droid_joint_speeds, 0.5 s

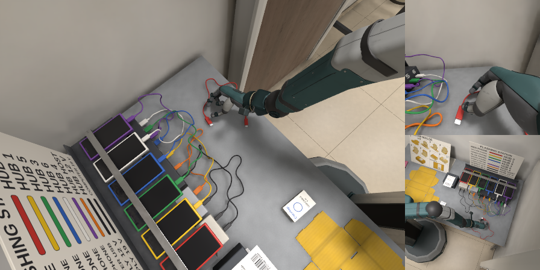R joints -24 78 84 -38 59, 660 301 45, 24 66 -71, 94 -33 0, 15, tips 15 26 124, 15 68 126, 6 44 74. Torso joints 815. Base. Camera 418 501 719, 27 -16 -95, -64 -77 -5

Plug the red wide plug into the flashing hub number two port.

[-0.03, -0.05, -0.01, 0.07, -0.82, 0.85, 0.000, 0.000, 0.000, 0.000, 0.000, 0.000, 0.000, 0.000, 0.000, 0.000, 0.000, 0.000, 0.000]
